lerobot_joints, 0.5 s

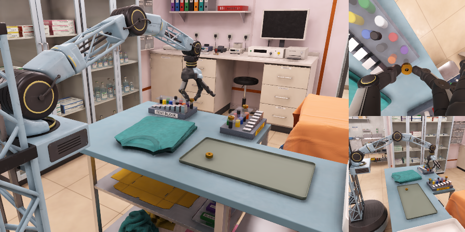R joints 1 63 -9 50 9 65 32, 976 -77 100, 5 -1 -100, 76 -65 4, 24, tips 0 -25 176, 30 122 159, 0 22 178, -30 121 160. Torso joints 505. Base. Camera -392 -756 537, 81 47 -34, 50 -86 0
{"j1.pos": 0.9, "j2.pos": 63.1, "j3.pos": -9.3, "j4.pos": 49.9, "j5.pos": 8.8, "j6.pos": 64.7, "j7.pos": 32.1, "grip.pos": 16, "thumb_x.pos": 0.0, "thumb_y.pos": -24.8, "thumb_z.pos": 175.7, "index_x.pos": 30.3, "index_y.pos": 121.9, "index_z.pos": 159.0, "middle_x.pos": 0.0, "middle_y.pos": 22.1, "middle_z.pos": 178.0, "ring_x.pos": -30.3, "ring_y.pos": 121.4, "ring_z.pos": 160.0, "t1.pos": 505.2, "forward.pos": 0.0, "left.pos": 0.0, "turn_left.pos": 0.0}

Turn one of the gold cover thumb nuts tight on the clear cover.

{"j1.pos": -1.6, "j2.pos": 63.8, "j3.pos": -14.8, "j4.pos": 49.2, "j5.pos": 12.9, "j6.pos": 66.0, "j7.pos": 57.0, "grip.pos": 5, "thumb_x.pos": 0.0, "thumb_y.pos": -1.5, "thumb_z.pos": 165.6, "index_x.pos": 30.3, "index_y.pos": 106.5, "index_z.pos": 169.9, "middle_x.pos": 0.0, "middle_y.pos": -13.9, "middle_z.pos": 161.0, "ring_x.pos": -30.3, "ring_y.pos": 108.0, "ring_z.pos": 170.5, "t1.pos": 505.3, "forward.pos": 0.0, "left.pos": 0.0, "turn_left.pos": 0.0}
